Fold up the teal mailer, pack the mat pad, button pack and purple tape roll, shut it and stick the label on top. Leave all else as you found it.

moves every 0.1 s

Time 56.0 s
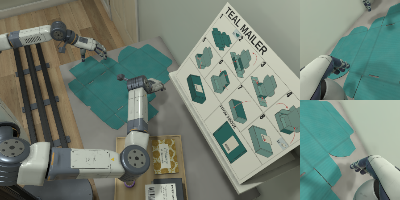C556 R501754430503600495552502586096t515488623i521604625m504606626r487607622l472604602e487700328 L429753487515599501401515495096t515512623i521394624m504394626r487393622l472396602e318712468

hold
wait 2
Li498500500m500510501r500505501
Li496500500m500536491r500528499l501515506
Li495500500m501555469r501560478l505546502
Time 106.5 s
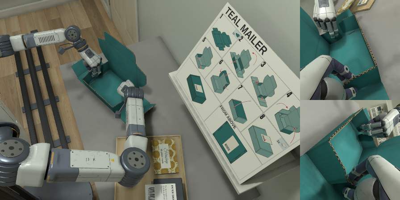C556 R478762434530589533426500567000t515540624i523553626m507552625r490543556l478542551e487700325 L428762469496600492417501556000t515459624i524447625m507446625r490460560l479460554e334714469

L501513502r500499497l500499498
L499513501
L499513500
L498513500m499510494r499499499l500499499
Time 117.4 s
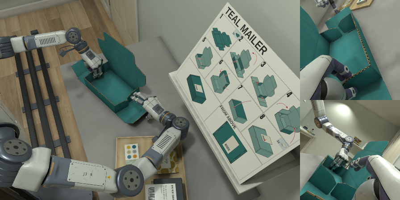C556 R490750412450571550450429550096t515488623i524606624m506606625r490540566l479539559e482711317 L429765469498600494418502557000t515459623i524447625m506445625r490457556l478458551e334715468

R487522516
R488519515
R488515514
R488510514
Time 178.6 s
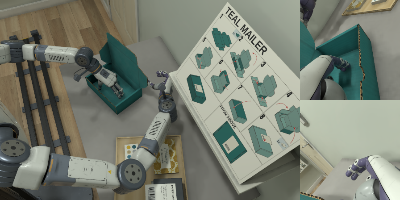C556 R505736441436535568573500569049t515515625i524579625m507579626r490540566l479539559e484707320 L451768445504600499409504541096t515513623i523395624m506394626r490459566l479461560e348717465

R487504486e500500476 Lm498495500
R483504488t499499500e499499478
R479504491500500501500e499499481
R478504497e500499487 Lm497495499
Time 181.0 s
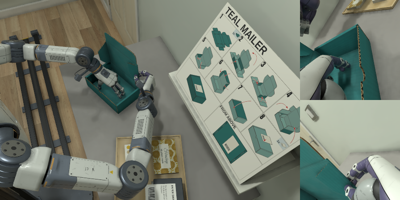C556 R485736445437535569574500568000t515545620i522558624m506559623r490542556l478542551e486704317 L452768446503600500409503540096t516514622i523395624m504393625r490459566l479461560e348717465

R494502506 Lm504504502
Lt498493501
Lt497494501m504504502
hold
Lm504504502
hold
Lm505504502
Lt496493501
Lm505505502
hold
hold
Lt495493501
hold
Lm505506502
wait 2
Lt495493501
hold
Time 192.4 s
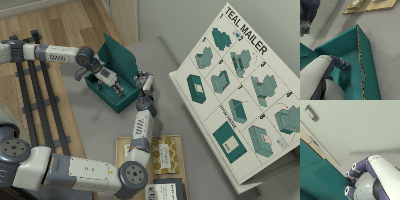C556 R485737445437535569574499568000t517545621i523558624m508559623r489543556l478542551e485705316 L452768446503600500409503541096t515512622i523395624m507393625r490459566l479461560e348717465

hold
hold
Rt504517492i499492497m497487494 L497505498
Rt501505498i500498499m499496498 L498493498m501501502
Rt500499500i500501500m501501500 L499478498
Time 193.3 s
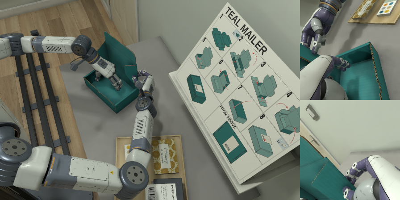C556 R484737444436535569573500568008t517540621i524562625m509563624r489543556l478542551e486704316 L450749446502600500409502541096t515512623i523394624m507394626r490459566l479461560e348711469

R499498492t499485502i500509500r500499504l500499504 L466478515499495498500
R501498490t499475502i500518500m498516501l500499503 L455484519499494497500
R501497490t499488502i500506501m498505501r500499506l501499505 L454485519499494497500
R509495485t499487501i500509501m498509501l501499504 L457485520499494497500
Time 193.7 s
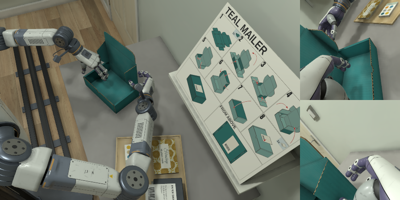C556 R485735440436535569573499568043t515518624i524577625m507576625r490541562l478540556e486704312 L433742453506600499406506533096t515512623i523395624m506394626r490459566l479461560e330707473

R517493480t500495501i500503501m499504501r500499505l500500503 L461485523499494497500
R522492476t500491500i500508500m500509500r500500502l500500502 L467484527498493497500
R520492477m500506500r500500502 L473483532498493497500
R513494486t500495500 L481482538499493496500
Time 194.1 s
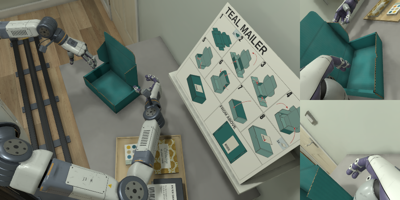C556 R493732431436535569573500568060t515510624i524584625m506585625r490541565l478540559e485703304 L420735465512599498404512524096t515512623i523395624m506394626r490459566l479461560e312699474

R506498495l501500501 L487482543499493496500
Ri500501500 L491482545499492496500e486483502
L493482544499492497500
L495488528499495498500
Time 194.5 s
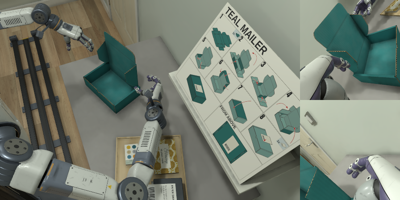C556 R494732431436535569573500568063t515508625i524585625m506585625r490541566l479540559e485703303 L416728482517599498402517513096t515512623i523395624m506394626r490459566l479461560e305693475

L498495511
hold
hold
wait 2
R499500500
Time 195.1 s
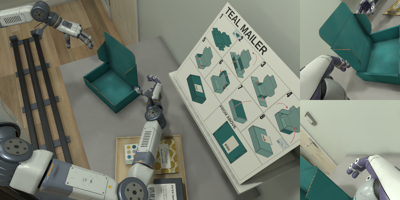C556 R493732431436535569573500568063t515508625i524585625m506585625r490541566l479540559e485703303 L416727483517598498402518512096t515512623i523395624m506394626r490459566l479461560e305692475

R498499499 L499500499
R498499499 L499499498
hold
hold
R500500500
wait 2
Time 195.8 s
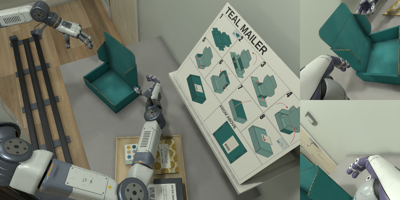C556 R493732431436535569573500568063t515508625i524585625m506585625r490541566l479540559e485703303 L416727483517598498402518512096t515512623i523395624m506394626r490459566l479461560e304692475

hold
Rt500498500i500504499m500502500
Rt500485499i499517496m500511498r500498507l500499503
Rt499471494i498532490m499527494r498514535l500501521
Rt500463485i497532487m498536487r495554548l496526543
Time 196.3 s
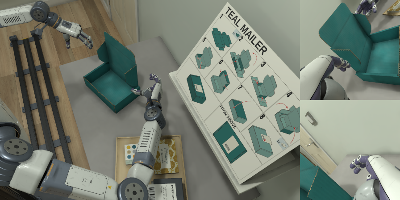C556 R493732431436535569573500568096t515487622i523610619m506604622r489544590l479538574e485703303 L416727483517598498402518512096t515512623i523395624m506394626r490459566l479461560e304692475

Rt499472485i498526486m498532486r497580532l490568534
Rt500484487i499515490r499574503l490579504
Ri500507495m499508495r502540489l493555484
Rt501498497m500503498r501516491l500521485
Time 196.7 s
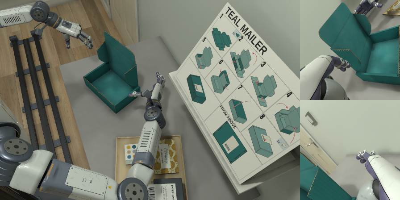C556 R493732431436534569573500568096t515464607i521629607m504630609r487627607l468619590e485703303 L416727483517598498402518512096t515512623i523394624m506394626r490459566l479461560e304692475

Rl501508492
Rl501505494
hold
hold
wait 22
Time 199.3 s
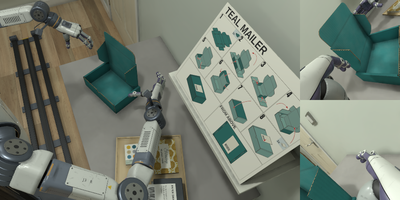C556 R493732431436535569573500568096t515464606i521629607m504630609r487630604l469625583e485703303 L416727483517598498402518512096t515512623i523395624m506394626r490459566l479461560e304692475

R486497491495493499500t500506506i500491508m500489508r500491508l503492509
R474494482490487497500t500512510i500488510m500487510r500489510l503490511e511469489
R471495475487486496500t500511509i500487510m500487510r500489509l502489511e513460487
R476500472485488495500t500509506i500487508m500488508r500488508l501489509
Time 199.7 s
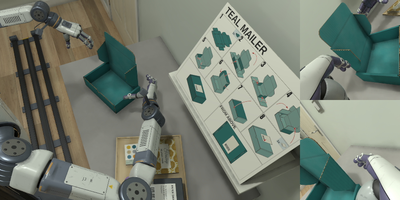C556 R484730424429544555563505577096t515474615i521619617m504618618r487620613l472616594e489693300 L416727483517598498402518512096t515512623i523395624m506394626r490459566l479461560e304692475

R483505470483491494500t500505503i500494504m500495503r500495504l500495504
R489508470482493493500t500504502i500495503m500495503r500495503l500496503
R496510470482496492500t500504502r500497502 L500500500
R501512470481498491500t500504503m500499501
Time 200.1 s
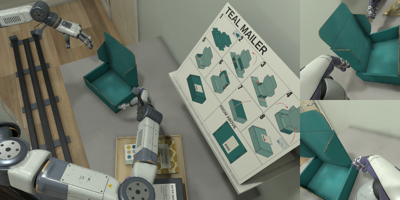C556 R479734411429561535557519580096t515480619i521611622m504611623r487613618l472609599e491679295 L416727483517598498402518512096t515512623i523395624m506394626r490459566l479461560e304692475

R506513470482501491500t500504501i500494502m500497501
R510515471483503490500t500497498i500499500m499500500
R514515472484505490500t500501500i500501500
R517514472484507489500i500503499
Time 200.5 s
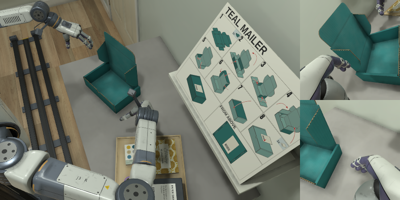C556 R484741399440577521563530571096t515481619i521609622m504610624r487611619l472608600e491673291 L416727483517598498402518512096t515512623i523395624m506394626r490459566l479461560e304692475

R519513472485509489500
R520512473486509489500
R522511474487510488500e499493496
R523509475488511488500
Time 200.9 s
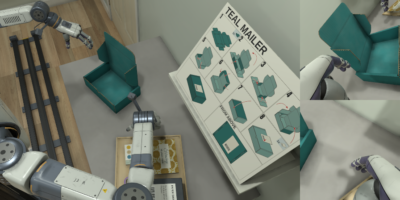C556 R493746387455589512577531556096t515484621i521610622m503610623r487611619l472608600e490670288 L416727483517598498402518512096t515512623i523395624m506394626r490459566l479461560e304692475

R523507475490512488500
R523506474490513487500
R523504475491513487500
R523502476493514487500
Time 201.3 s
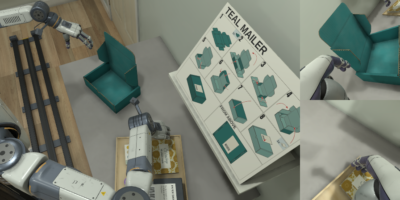C556 R503749376474596505590523537096t515484621i521610622m503610623r487611619l472608600e489669285 L416727483517598498402518512096t515512623i523395624m506394626r490459566l479461560e304692475

R523501476494514487500
R522499476494514487500
R521497477495514487500e499497498
R520496479496514487500
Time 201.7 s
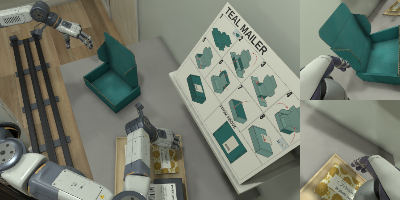C556 R513749366492600501598507516096t515484621i521610622m503610623r487611619l472608600e488669283 L416727483517598498402518512096t515512623i523394624m506394626r490459566l479461560e304692475

R513497486498509491500
hold
hold
hold
hold
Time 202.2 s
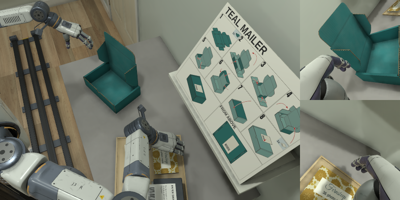C556 R516748363500600500600500508096t515484621i521610622m503610623r487611619l472608600e488669283 L416727483517598498402518512096t515512623i523395624m506394626r490459566l479461560e304692475

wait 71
R500502500
R500513500
R500525499
R500531499
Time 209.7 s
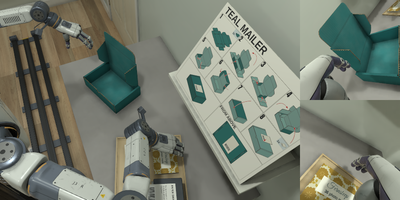C556 R516753363500600500600500508096t515484621i521610622m503610623r487611619l472608600e488671284 L416727483517598498402518512096t515512623i523395624m506394626r490459566l479461560e304692475

R501530499
R501527499
R500522500
R499516500
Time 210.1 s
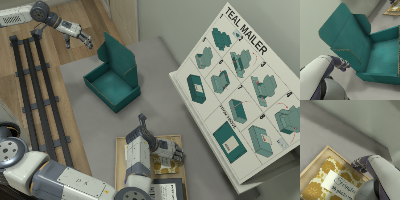C556 R517764362500600500600500508096t515484621i521610622m503610623r487611619l472608600e489675287 L416727483517598498402518512096t515512623i523395624m506394626r490459566l479461560e304692475

R500510500
R500505500
hold
hold
R500500500t500504502i500496502m501494502r500494502l500496503
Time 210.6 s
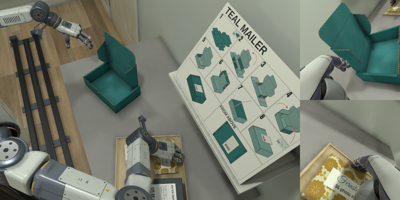C556 R517766362500600500600500508096t515484621i521610622m503610623r487611619l472608600e489676288 L416727483517598498402518512096t515512623i523395624m506394626r490459566l479461560e304692475

hold
Rt500505502i500496502l500495503
Rt500504502i500497502m500495501r500493501l500496502
Ri500497501m500495500
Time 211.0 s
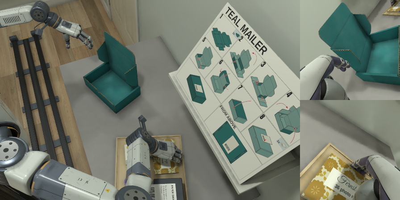C556 R517767362500600500600500508096t515488623i521606624m504605625r487604621l472602603e489676288 L416727483517598498402518512096t515512623i523395624m506394626r490459566l479461560e304692475

Rt500503501i500496501m499500500r500499500l500501500
Rt500507502m500499500r500499500l500498501
Rt500523504i500492502m500495500r500498500l500497502
Rt500539504i500483504m500489501r501495501
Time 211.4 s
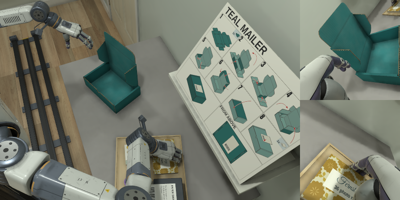C556 R517766363500600500600500508096t515489623i521603625m504602625r487602621l472600604e489676288 L416727483517598498402518512096t515512623i523395624m506394626r490459566l479461560e304692475

Rt501544503i499480504m500489501r501494501
Rt501546502i499477504m500486500l501497501
Rr500494501
Rl500498501
Ri500477503
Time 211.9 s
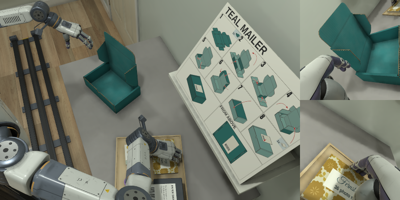C556 R517766363500600500600500509096t515490624i521602625m504602625r487602622l472597606e489676288 L416727483517598498402518512096t515512623i523394624m506394626r490459566l479461560e304692475

hold
hold
hold
hold
R500493500
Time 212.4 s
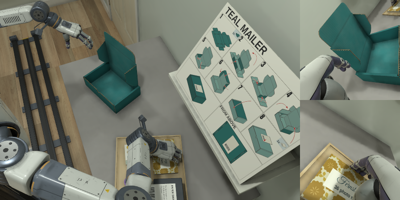C556 R517766363500600500600500509096t515490624i521602625m504602625r487602622l472596607e489676288 L416727483517598498402518512096t515512623i523395624m506394626r490459566l479461560e304692475

R500482500e500490497
R500467501
R496458503500499500500
R487463510500496500500
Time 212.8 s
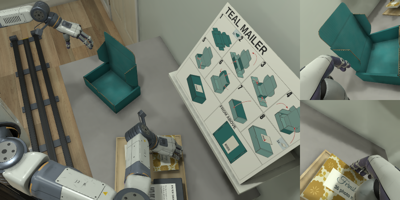C556 R516755363500600500600500509096t515491624i521602625m504602625r487602622l472596607e489672285 L416727483517598498402518512096t515512623i523395624m506394626r490459566l479461560e304692475

R477475519500493500500
R468488527500491500500
R463494531499489500500e509499524
R459497533499488500500
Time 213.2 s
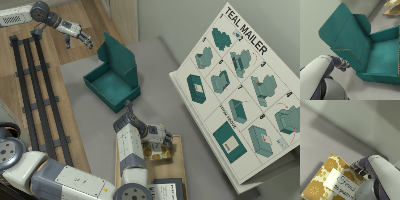C556 R504748372500600500598500521096t515491624i521602625m504602625r487602622l472596607e491671290 L416727483517598498402517512096t515512623i523395624m506394626r490459566l479461560e304692475

R459497533500488500500
R459497533500488500500
R460497532500488500500e507502534
R460497533500488501500e505502539
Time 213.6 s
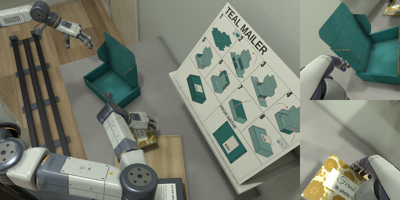C556 R487747386501600500593499537096t516491624i521602625m504602625r487602622l472596607e494672303 L416727483517598498402518512096t515512623i523395624m506394626r490459566l479461560e304692475

R460498532500488501500e503503540
R460497533500488501500e501504542
R459496533500488500500e500504542
R460497532500489500500e497504544
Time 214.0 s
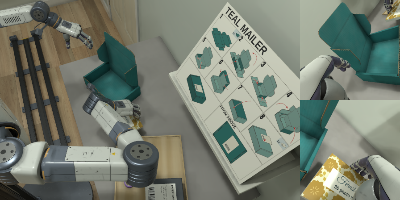C556 R471746399500600499585500552096t516491624i521602625m504602625r487602622l472596607e495673320 L416727483517598498402517512096t515512623i523395624m506394626r490459566l479461560e304692475

R461497533501489500500e495504543
R466497536501490500500e493503543
R471498539500491501500t500545502i500479504m500486501r500493501e490503543
R478500543500493501500e487504543
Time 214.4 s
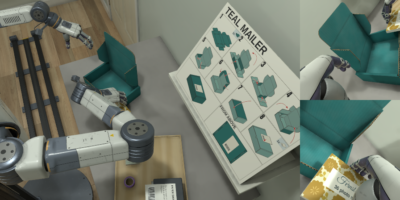C556 R457745414500600500577500564096t516491624i521602625m504602625r487602622l472596607e492675338 L416727483517598498402517512096t515512623i523395624m506394626r490459566l479461560e304692475

R483500546500495500500e486503541
R487501549500496500500e484504540
R489501550501497500500e482502539
R490501551501497500500
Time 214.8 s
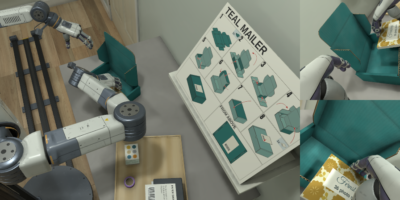C556 R451746433500600499573501568096t515491624i521602625m504602626r487601622l472596607e485676355 L416727483517598498402517512096t515512623i523395624m506394626r490459566l479461560e304692475

R490500548501497500500
R493500530
R498500512
hold
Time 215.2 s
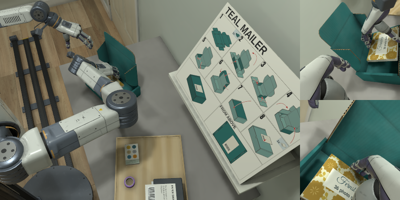C556 R448746447500600499571501570096t515491624i521602625m504602626r487601622l472596607e479677364 L416727483517598498402518512096t515512623i523395624m506394626r490459566l479461560e304692475

R501499498t499544501m501485500
hold
hold
hold
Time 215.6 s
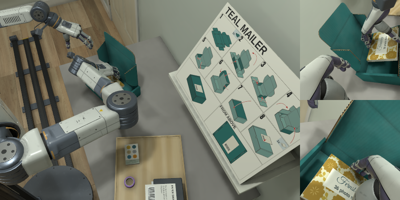C556 R448746446500600500571500570096t515491624i521602625m504602625r487601622l472596607e480677364 L416727483517598498402518512096t515512623i523395624m506394626r490459566l479461560e304692475

hold
hold
hold
hold
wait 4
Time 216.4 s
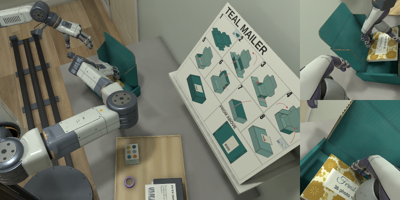C556 R448746446500600500571500570096t515491624i521602625m504602625r487601622l472596607e480677364 L416727483517598498402518512096t515512623i523395624m506394626r490459566l479461560e304692475

R508504509
R515510516
R513520514e494509506
R506528506e494512505
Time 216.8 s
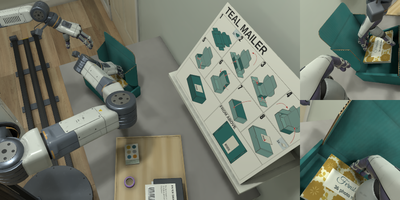C556 R452750451500600500571500570096t515491624i521602625m504602625r487601622l472596607e478680365 L416727483517598498402518512096t515512623i523395624m506394626r490459566l479461560e304692475

R501533501e494516503
R500532499
R499527500
R499521500
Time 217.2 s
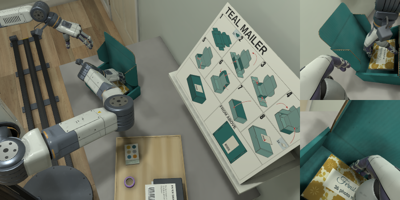C556 R453763451500600500571500570096t515491624i521602625m504602625r487601622l472596607e476686366 L416727483517598498402518512096t515512623i523395624m506394626r490459566l479461560e304692475

R500515500
R500511500
hold
R500503499t500544502i500480503r501493501
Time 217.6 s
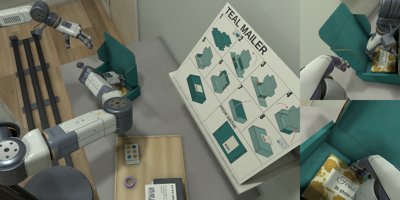C556 R452767451500600500571500570096t515490624i521602625m504601625r487601622l472596607e475689366 L416727483517598498402518513096t515512623i523395624m506394626r490459566l479461560e304692475

hold
hold
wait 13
R500500500
hold
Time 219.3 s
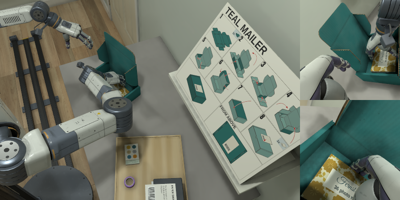C556 R453767451500600500571501570096t515490624i521601625m504601625r488601622l472596607e475689366 L416727483517598498402518512096t515512623i523395624m506394626r490459566l479461560e304692475

hold
hold
R500500500500500500500
Rt501544502i500482503m499486501r500492502
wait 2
Rt501531504i500487503m500490501r500495501
Rt500509502i500496501m500497500r500499500
Rt500499500i500501500m500501500r500501500l500501499
Rt500497498i500503499m500503500r500503500l500503499
